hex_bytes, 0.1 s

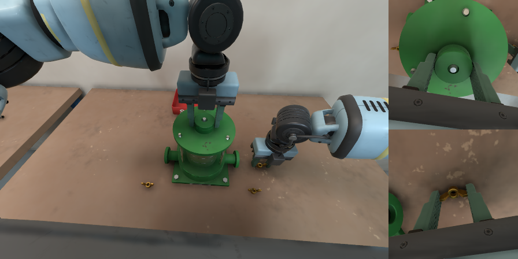R 235 461 228, 0 100 0, 100 0 -7, 39. L 25 261 244, 0 100 0, 100 0 -6, 52. Base. Camera 482, 0 77 64, 100 0 0

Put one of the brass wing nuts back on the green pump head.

800800800800800800C857F480182C800800800AC3800800800
